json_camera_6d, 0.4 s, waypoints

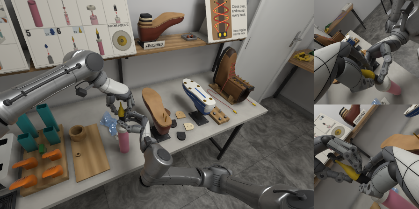R -138 57 660, -92 -29 27, 40 -59 70, 20, tips 15 30 134, 25 67 135, 7 66 135, -11 66 131. L -141 29 634, -8 73 67, -97 8 -21, 18, tips 16 -33 134, 25 -67 136, 7 -68 136, -11 -46 60. Base. Camera 713, 7 -74 -67
{"right": {"position": [-0.138, 0.057, 0.660], "rotation": [0.040, -0.754, -0.656, 0.396, -0.591, 0.703], "gripper": 0.020, "thumb": [0.015, 0.030, 0.134], "index": [0.025, 0.067, 0.135], "middle": [0.007, 0.066, 0.135], "ring": [-0.011, 0.066, 0.131]}, "left": {"position": [-0.141, 0.029, 0.634], "rotation": [0.208, 0.674, -0.709, -0.975, 0.084, -0.206], "gripper": 0.018, "thumb": [0.016, -0.033, 0.134], "index": [0.025, -0.067, 0.136], "middle": [0.007, -0.068, 0.136], "ring": [-0.011, -0.046, 0.060]}, "base": [0.000, 0.000, 0.000]}

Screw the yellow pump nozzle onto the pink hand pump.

{"right": {"position": [-0.138, 0.058, 0.660], "rotation": [0.040, -0.753, -0.657, 0.391, -0.593, 0.704], "gripper": 0.006, "thumb": [0.016, 0.059, 0.124], "index": [0.023, 0.054, 0.131], "middle": [0.006, 0.055, 0.130], "ring": [-0.012, 0.063, 0.130]}, "left": {"position": [-0.141, 0.028, 0.636], "rotation": [-0.482, 0.560, -0.674, -0.873, -0.370, 0.316], "gripper": 0.004, "thumb": [0.019, -0.062, 0.124], "index": [0.023, -0.052, 0.131], "middle": [0.006, -0.053, 0.129], "ring": [-0.011, -0.046, 0.060]}, "base": [0.000, -0.001, 0.000]}
